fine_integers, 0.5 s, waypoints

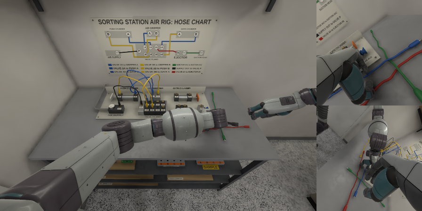R 520 -498 194, 36 -5 -93, 8 100 -2, 24, tips 21 36 153, 34 80 154, 9 80 154. L 608 -304 1, 5 -1 -100, -99 9 -6, 11, tips 24 -36 134, 26 -80 136, 9 -54 93. Base. Head 0 45. Camera 117 0 665, 71 0 -71, 0 -100 0
51974,-49830,19354,1105,27669,-480,2379,2144,3594,15343,3386,8020,15438,923,8008,15412,60840,-30417,106,-20933,22943,-667,1083,2403,-3594,13362,2584,-8032,13560,871,-5401,9251,0,0,0,-11,7846

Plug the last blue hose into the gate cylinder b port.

51990,-49831,19350,1106,27670,-482,2436,2143,3545,15329,3388,8029,15456,921,8047,15426,60512,-24714,209,-21114,22866,-684,1128,2410,-3554,13307,2576,-8013,13562,871,-5427,9222,10,1,2,-3,7845
